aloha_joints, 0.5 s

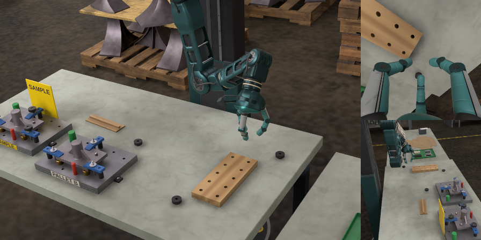R joints -83 7 121 -44 -113 -123, 191 305 104, 0 -1 -100, -100 -5 0, 43, tips 0 -30 152, 26 15 153, -26 15 153. Torso joints 751. Base. Camera 1514 1020 1080, -68 -51 -52, -56 82 -8
[-1.443, 0.127, 2.106, -0.762, -1.967, -2.151, 0.29, 0.000, -0.030, 0.152, 0.026, 0.015, 0.153, -0.026, 0.015, 0.153, 0.751, 0.000, 0.000, 0.000]

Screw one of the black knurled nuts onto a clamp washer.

[-1.580, 0.283, 1.775, -0.709, -1.826, -2.030, 0.29, 0.000, -0.030, 0.152, 0.026, 0.014, 0.152, -0.026, 0.015, 0.152, 0.751, 0.000, 0.000, 0.000]
